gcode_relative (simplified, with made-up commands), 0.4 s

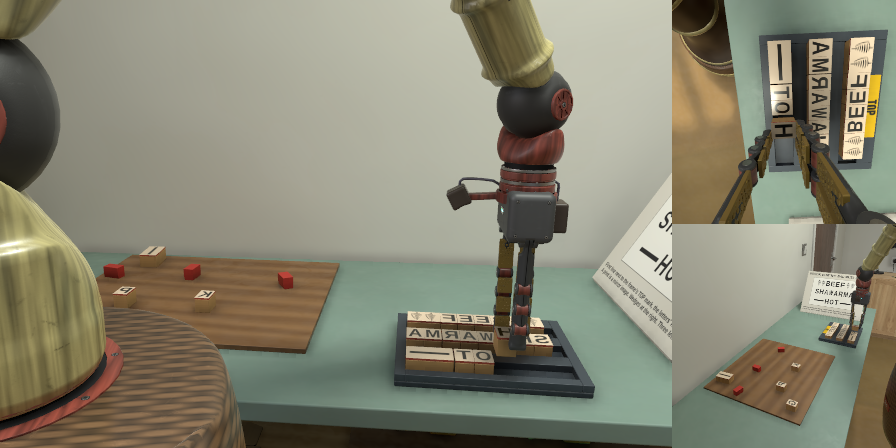R 266 -520 76, 0 0 -100, 96 -26 0, 33. Base. Camera -392 -195 386, 96 -14 -25, -14 -99 0

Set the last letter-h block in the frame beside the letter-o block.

G91 G1 X-0.8 Y1.8 Z-9.7 A0.0 B0.0 C0.0 S24.0
